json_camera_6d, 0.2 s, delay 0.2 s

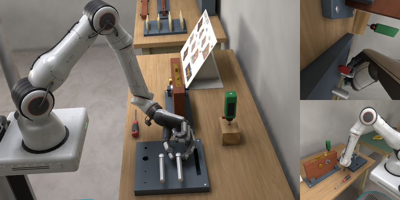R 111 213 1344, 3 84 -54, 100 -7 -4, 18, tips 22 45 177, 34 84 179, 9 84 178, -14 57 93, -30 55 84. Base. Camera 1021, -8 -82 -57
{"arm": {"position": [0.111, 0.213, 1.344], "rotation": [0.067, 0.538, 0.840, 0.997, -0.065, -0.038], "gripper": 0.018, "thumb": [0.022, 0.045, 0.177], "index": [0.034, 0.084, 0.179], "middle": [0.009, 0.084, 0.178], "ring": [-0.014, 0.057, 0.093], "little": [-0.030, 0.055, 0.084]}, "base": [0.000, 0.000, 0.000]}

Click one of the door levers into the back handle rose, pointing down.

{"arm": {"position": [0.108, 0.199, 1.333], "rotation": [0.067, 0.539, 0.840, 0.997, -0.064, -0.038], "gripper": 0.000, "thumb": [0.026, 0.085, 0.160], "index": [0.029, 0.061, 0.170], "middle": [0.008, 0.066, 0.169], "ring": [-0.014, 0.057, 0.086], "little": [-0.029, 0.057, 0.077]}, "base": [0.000, 0.000, 0.000]}
